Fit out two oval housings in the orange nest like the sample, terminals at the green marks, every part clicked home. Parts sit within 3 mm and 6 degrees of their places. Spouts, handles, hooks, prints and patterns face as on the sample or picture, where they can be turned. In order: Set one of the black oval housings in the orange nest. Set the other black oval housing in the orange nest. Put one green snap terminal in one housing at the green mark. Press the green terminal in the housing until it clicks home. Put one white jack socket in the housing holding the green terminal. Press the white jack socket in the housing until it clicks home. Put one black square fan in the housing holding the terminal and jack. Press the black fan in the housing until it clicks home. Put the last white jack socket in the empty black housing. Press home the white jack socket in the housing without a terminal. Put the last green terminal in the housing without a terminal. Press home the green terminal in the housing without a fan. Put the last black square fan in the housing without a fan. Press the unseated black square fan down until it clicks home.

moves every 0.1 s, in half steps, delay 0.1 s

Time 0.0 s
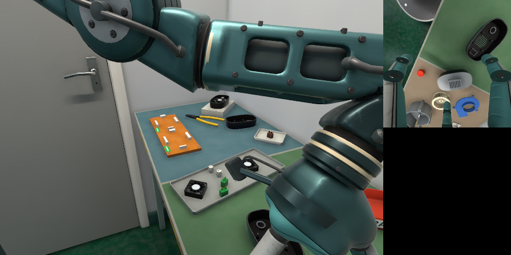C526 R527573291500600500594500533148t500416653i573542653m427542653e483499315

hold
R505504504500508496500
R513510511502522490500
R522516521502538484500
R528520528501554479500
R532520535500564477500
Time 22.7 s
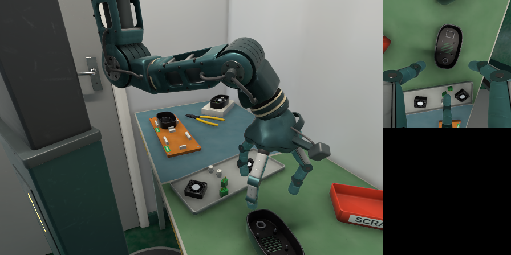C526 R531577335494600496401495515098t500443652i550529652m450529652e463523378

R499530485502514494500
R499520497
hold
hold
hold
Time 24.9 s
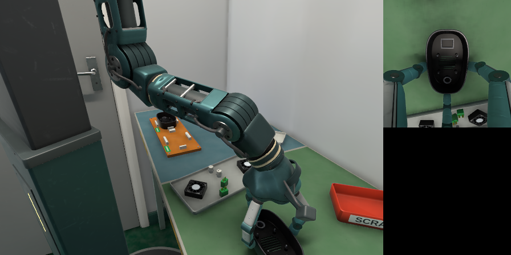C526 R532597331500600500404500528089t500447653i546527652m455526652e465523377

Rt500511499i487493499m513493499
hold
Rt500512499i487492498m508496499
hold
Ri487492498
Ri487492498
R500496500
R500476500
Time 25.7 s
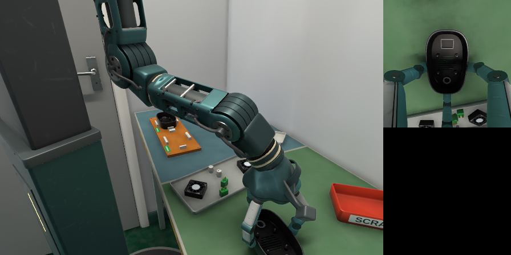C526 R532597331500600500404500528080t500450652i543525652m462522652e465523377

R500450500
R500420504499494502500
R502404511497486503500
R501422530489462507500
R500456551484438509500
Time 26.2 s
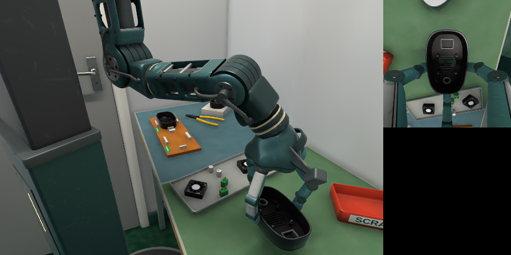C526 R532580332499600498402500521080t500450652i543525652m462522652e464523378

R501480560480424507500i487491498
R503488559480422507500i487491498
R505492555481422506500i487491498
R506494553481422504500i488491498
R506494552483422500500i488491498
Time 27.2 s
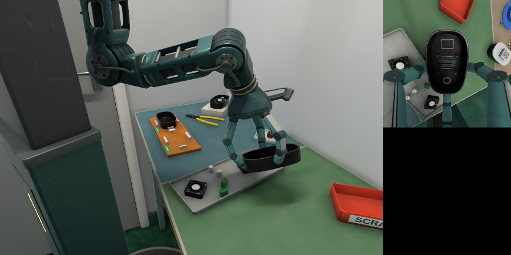C526 R534573360521593471460481410080t500450652i543525652m462522652e454522382

R499496549488420498500i488490498
R497496548488420498500i488490498
R497496548489420496500i488490498
R496498550489420494500i488490498
R494498551488422493500i488490498
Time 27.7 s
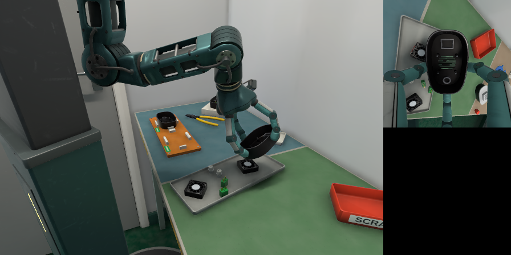C526 R534572373541589483528470409080t500450652i543525652m462522652e452522381

R494498551488422493500i488490498
R494498551486422492500i488490498
R494500551484422492500i488490498
R491502552485422490500i488490498
R489502551485422490500i488489498m507497499
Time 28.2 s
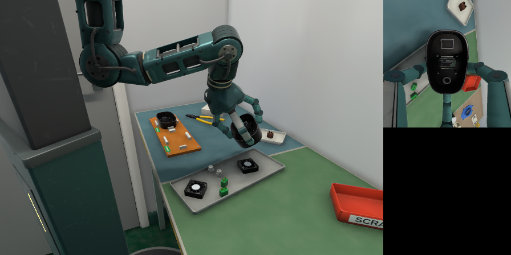C526 R533572387552585506577457453080t500450652i543525652m462522652e451522379

R487502551483422489500i488489498
R485500550481422488500i488489498
R483500551480422490500i489490498
R478502552482422491500i489490498
R475502550482422491500i488489498
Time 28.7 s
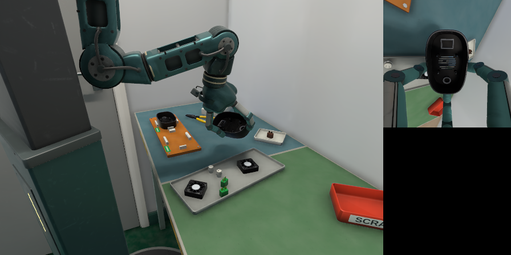C526 R529572401547584528582447520080t500450652i543525652m462522652e451522377

R470502546482422491500i488489498m506497499
R466500545481422493500i488489498
R462500545483422494500i489489498
R460500545482422496500i489489498
R457502541481422495500i489489498
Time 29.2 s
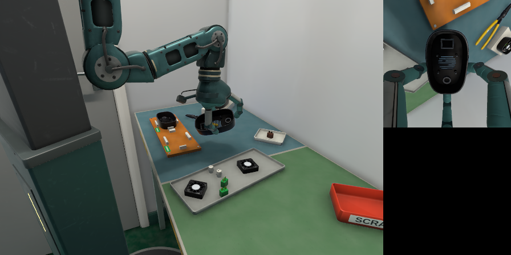C526 R520572413528587541544450575080t500450652i543525652m462522652e453522373

R455504541481422495500i489489498m506497499
R452506542481422495500i489489498m506497499
R452506542481422495500i489489498m506497499
R450508541481424495500i489489498m506497499
R448510540479424494500i489489498m506497499
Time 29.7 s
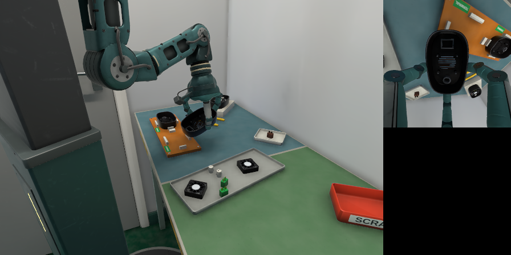C526 R507574424504593536480466592080t500450652i543525652m462522652e456522371

R447510540479422492500i489489498m506497499
R445510539480424490500i489489498m506497499
R441510538478424490500i489489498m505497499
R439512537479424488500i489489498
R440516535482426487500i489489498
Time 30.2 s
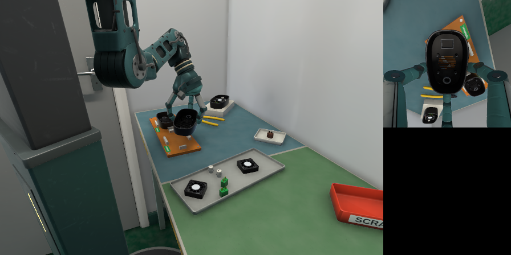C526 R492577433494599514422487561080t500450652i543525652m462522652e461522373

R444524530483434487500i489489498
R453530523486446491500i489489498
R472532513491468495500i489489498
R490532505497486497500i489489498
R497520501i489489498m505498499
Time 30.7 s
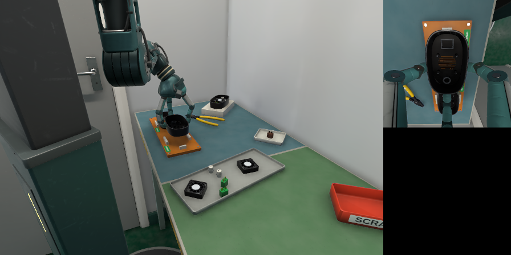C526 R481584439500600500402500520080t500450652i543525652m462522652e463523376

Ri489489498
Ri489489498
R501500498i489489498
Ri489489498
Ri489488498
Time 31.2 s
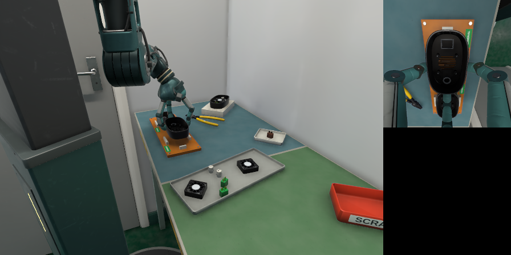C526 R481586439500600500402500520080t500450652i543525652m462522652e463523376

Ri489488498
Ri489488498
R500502500i489488498
R498512499i489488498
R498522499500498500500i489488498
R498526499i489488498
R498524499i490488498m505498500
R500520500i490488498
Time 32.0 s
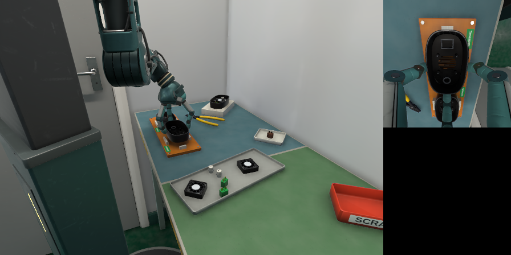C526 R481589438500600500402500519080t500450652i543525652m462522652e463523376

R500516500i490488498
R500514500i489488498m505498499
R500512500i489488498m505498499
R500508500i490488498m505498499
Rt500508499i492491499m504499499
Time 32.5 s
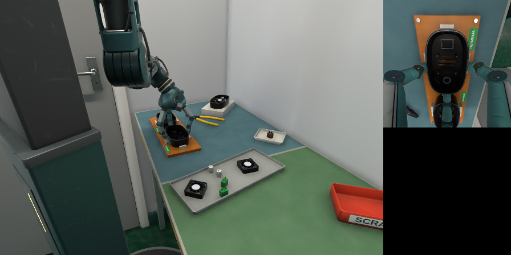C526 R481594438500600500402500519080t500450652i543525652m461522652e463523377

Rt500503500i497497500m501499500
Rt500499500i501500500m499500500
Rt500499500i501501500m499501500
Rt500498500i502501500m498501500
Rt500498500i502501500m498501500
Rt500495500i505503500m494504500
Ri504502500m492505500
Rt500499500i502501500
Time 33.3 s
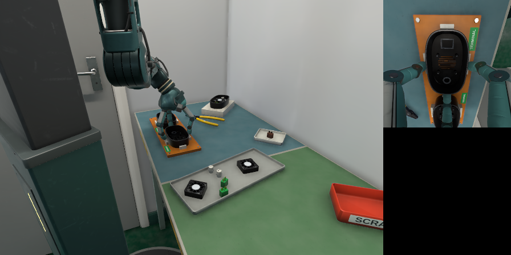C526 R481594438500600500402500519091t500444653i548528653m457525652e463523377

hold
hold
hold
R500480500
R500456500
R500438500
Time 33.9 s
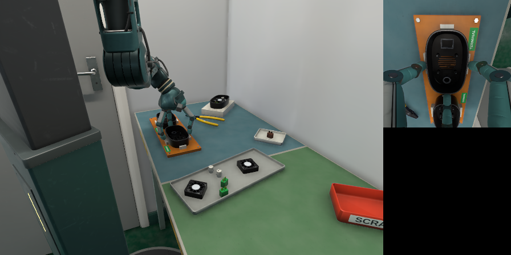C526 R481593438500600500402500519095t500444653i549528653m452528652e463523377

R500430500
R500436500
R500450500
R500472500
hold
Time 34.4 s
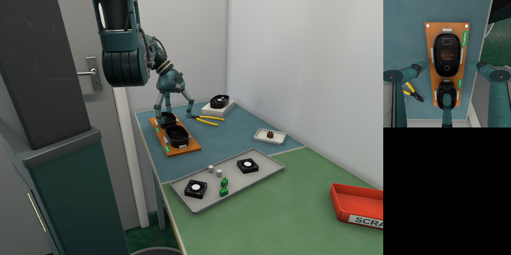C526 R481577438500600501402500519095t500444653i549528653m452528652e463523376

hold
hold
B496500504
B486500516
B470499533
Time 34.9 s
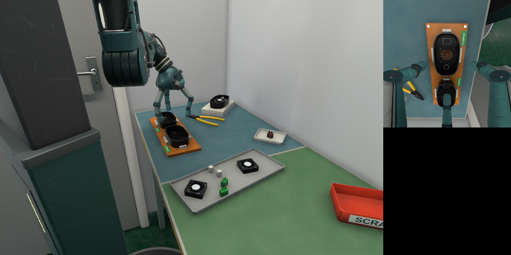C526 R480576438500600500402500518095t500444653i549528653m452528652e463523376

R495498496500498500500 B456498549
R490496492 B446497559
B441497563
B441497562
B448497556
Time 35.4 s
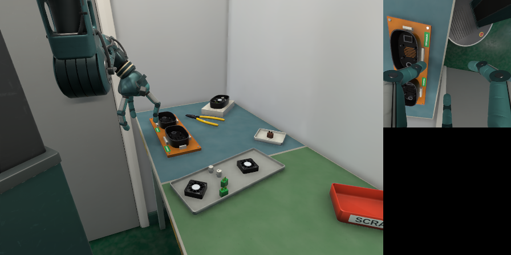C526 R449576422500600500400500498095t500444653i549528653m452528652e447523360

B459498546
B473499530
B489500513
R504502506 B508500512
B526500524
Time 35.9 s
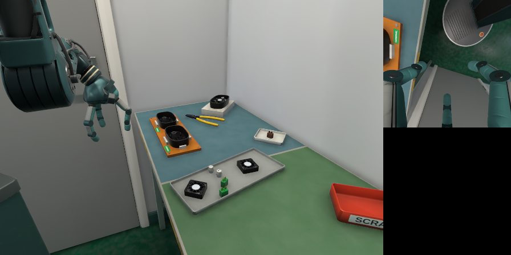C526 R432576409500600501401500486095t500444653i549528653m452528652e436523345

B541501541
R502504511 B548502551
B547502550
B537501538
B520500520
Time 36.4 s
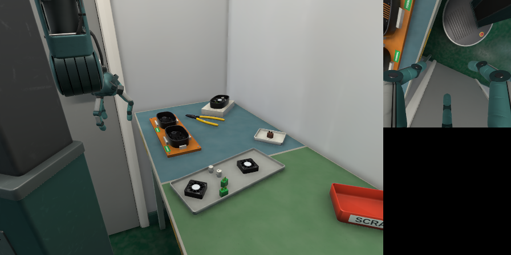C526 R428576431500600500404500472095t500444653i549528653m452528652e440523364

R498496489
hold
hold
hold
hold
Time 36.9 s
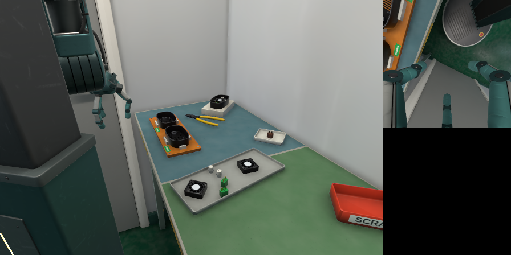C526 R427575431500600501405500470095t500444653i549528653m452528652e441523369

hold
hold
hold
R523498485497506501500t500501500i499499500m501499500
R548502475492514503500t500507500i494497500m506496500
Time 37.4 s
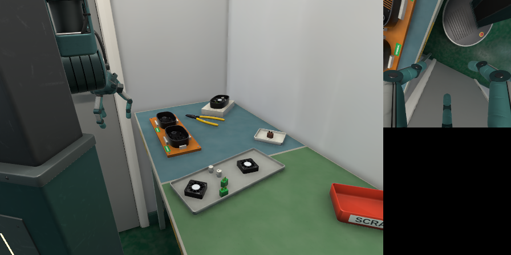C526 R427576432500600500405500470095t500444653i549528653m452528652e441523369

R578504463486520503500t500512500i490494500m511494500
R597504453481526504500t500512500i490494500m511494500
R609504443481528506500t500512500i490494500m510494500
R615504434481530506500t500512500i490494500m510494500
R616504430481528506500t500512500i489494500m510494500
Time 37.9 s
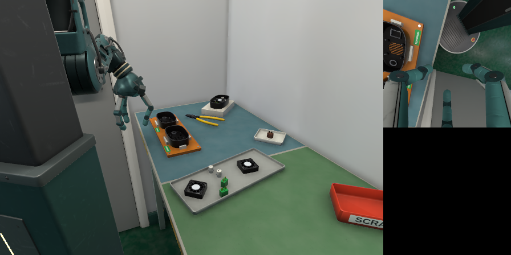C526 R450577420493599487401492491066t500460653i537521653m464521652e441522362

R617504429483528504500t500512500i489494500m510494500
R614504425489524502500t500505500i490494500m509495500
R611504420492522499500t500505500i495497500m504498500
R607504414495520496500t500501500i499499500
R604504411500516496500t500506498i496497498m504498498
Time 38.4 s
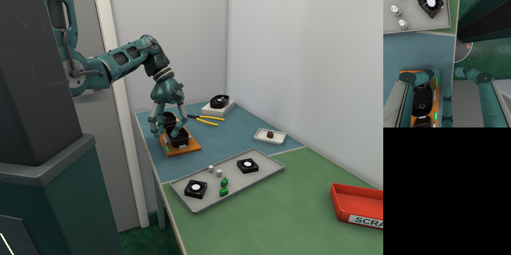C526 R479578401485596479402488515038t500473653i524514653m476514652e434522361

R599506407505510493500t500501500i498499500m502499500
R597506402510504491500t500503499i496498499m503498499
R592506398513502483500t500504499i493496498m506497498
R588506398515500478500t500499501i501501501m499500501
R571514407511500476500
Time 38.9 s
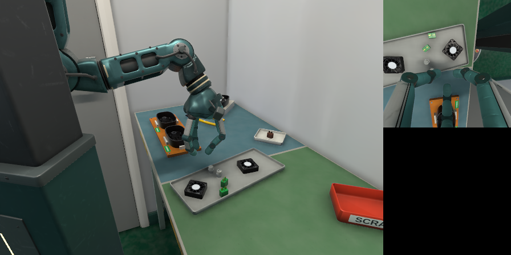C526 R503579376490599488403493522027t500478651i518510651m481511651e429522367

R555522422507502477500t500497501i504502501
R530530454502502484500
R513532482
R503522497
hold
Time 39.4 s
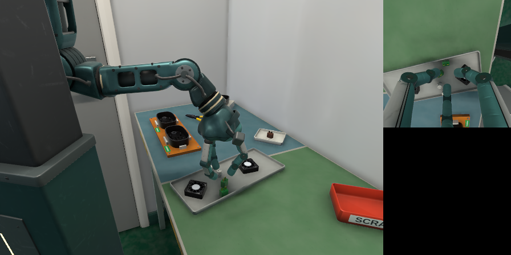C526 R513586363502600493403504523034t500475652i522512652m478513653e429522371

hold
hold
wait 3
R500500500503514499500
R500500500505532498500
R503498499508550497500
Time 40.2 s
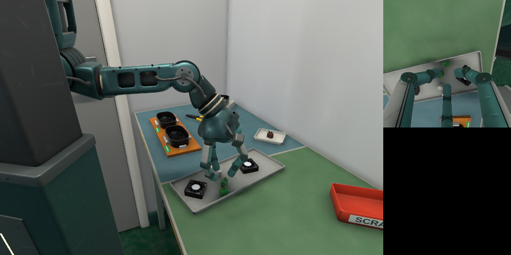C526 R513586363502600493403504526034t500475652i522513652m478513653e429522371

R503498499510562497500
R503498499512570496500
R503498499512576496500
R502498501513578494500
R502498501513580494500
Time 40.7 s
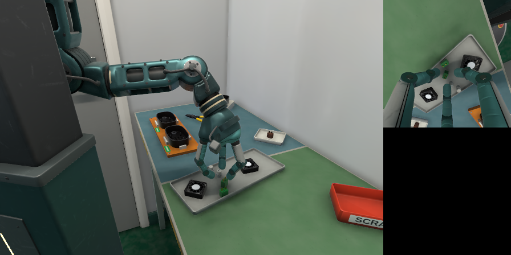C526 R513586363504600500432502573034t500475652i522513652m478513653e434522371

R503498499513578494500
R503498499513578494500
R503498499514578492500
R503498499514578492500
R503498499514578490500
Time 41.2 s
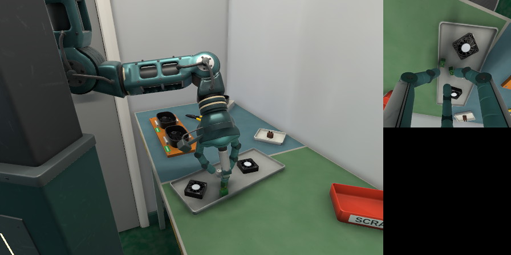C526 R514585363513599507496494600034t500475652i522513652m478513653e440523371

R502498501514578490500
R502500501515578489500
R501500503513578488500
R499500502514578486500
R501500503515576484500
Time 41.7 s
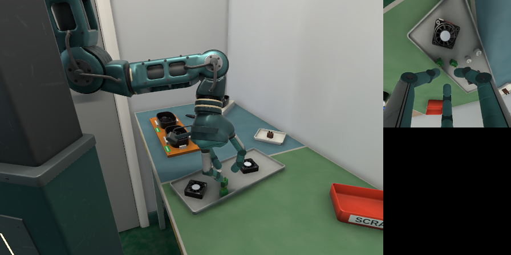C526 R515585363527596505560479577034t500475652i522513652m478513653e444522371

R501500503513576483500
R502500501512576485500
R503496499514578486500
R505494498515578489500
R506492496516578491500
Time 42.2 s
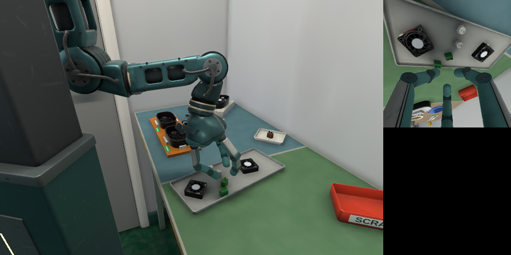C526 R516585363540591492591462519034t500475652i522513652m478513653e443523371

R508490495517578494500
R509488493519578496500
R508488495520578499500
R506488496520576503500
R500492500521572508500
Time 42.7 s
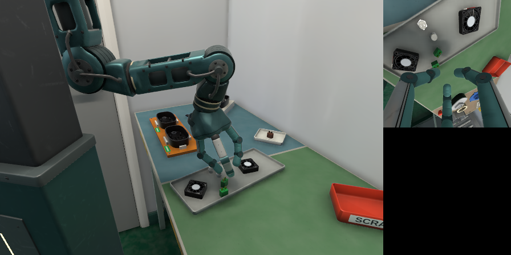C526 R517582361534592479578460451034t500475652i522513652m478513653e446522371

R490502503518562513500
R479514505515548516500
R480524503510526514500
R487526501505508510500
R494518500
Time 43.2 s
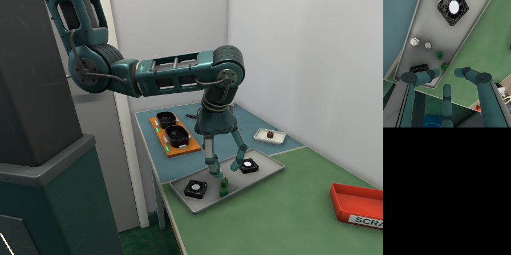C526 R514584362513597481548477415034t500475652i522513652m478513653e450522370

R498506499501500503500
hold
hold
hold
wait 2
R500518500500502500500
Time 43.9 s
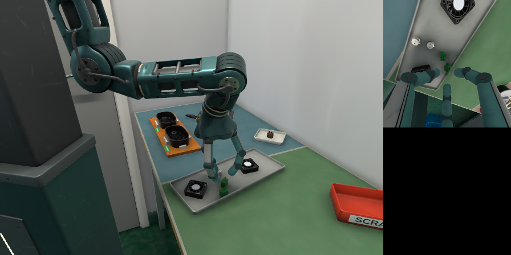C526 R513586362510598482548479415034t500475652i522513652m478513653e451522369

R499536497500504500500
R499544497
R501542498
R500534500
R500524500
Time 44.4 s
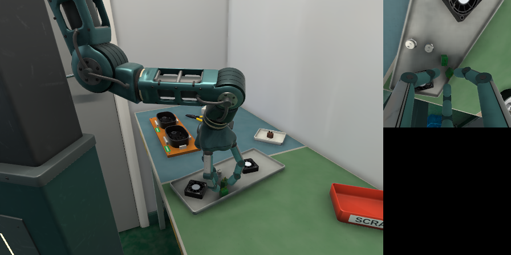C526 R513594362510598482547479414034t500475652i522513652m478513653e452522369

R502512501
hold
R500500500
Rt500503500i498499500m503498500
Rt500505500i496498500m505497500
Rt500505500
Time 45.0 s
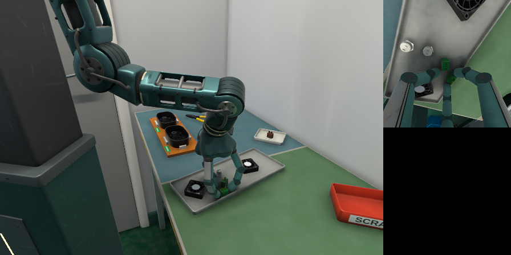C526 R513598362510598482547479414033t500475652i521512652m478512653e453522369

Rt500505500i496498500m505497500
Rt500504500i496498500
Rt500502499i498499499m503498499
Rt500504498i494497497m506496496
Rt500506497i491495495m510494494
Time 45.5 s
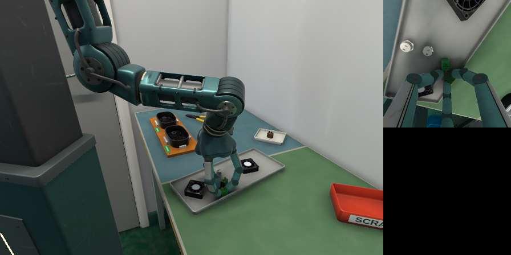C526 R513598362510598482547479414021t500483652i517510653m484509653e453522369

Rt500506497i490494495m510494494
hold
hold
R500496500
R500476500
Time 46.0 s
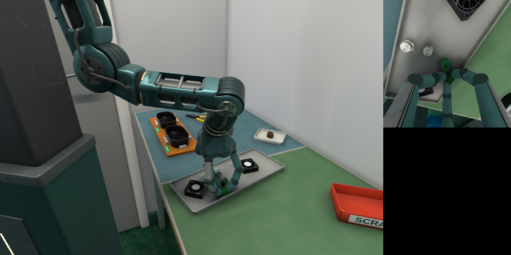C526 R513598362510598482547479414015t500489649i517510652m485508651e453522369

R499452504
R489430524500502500500
R477424549500504500500
R463442582500506500500
R451466608500508500500
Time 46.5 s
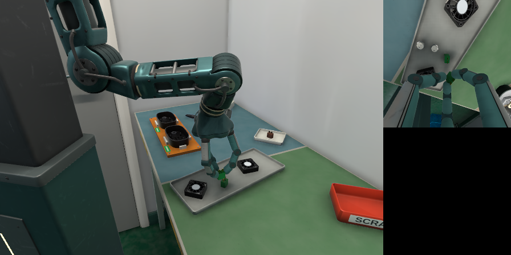C526 R511585366510598482546479414015t500489649i517510652m485508651e448522370

R446484621500510500500
R445492623500510500500
R445498623502510501500
R446504621502512501500
R446508621502512501500
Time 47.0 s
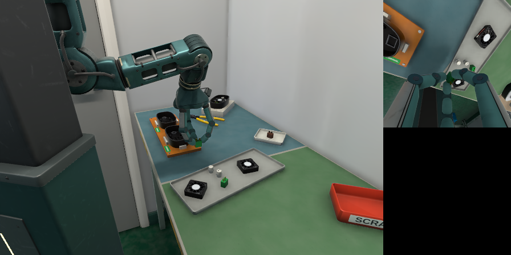C526 R498580396509598480538478410015t500489649i517510652m485508651e437523370

R447510619502510501500
R452518604504506501500
R462526584504504501500
R478530552
R492530522502502501500
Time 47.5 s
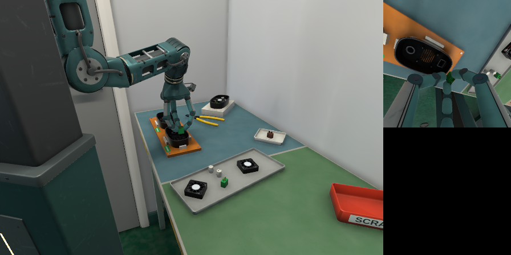C526 R486583423507598479532478408015t500489649i517510652m485508651e441523372

R499520504
R500508500
hold
hold
hold
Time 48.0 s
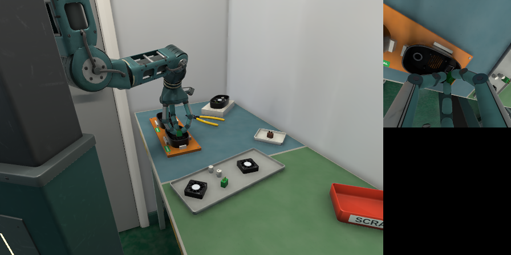C526 R484587426506598480531479407015t500489649i517510652m485508651e441523373

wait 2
R501510496
R503520493
R502526494
R501524498
R502520501
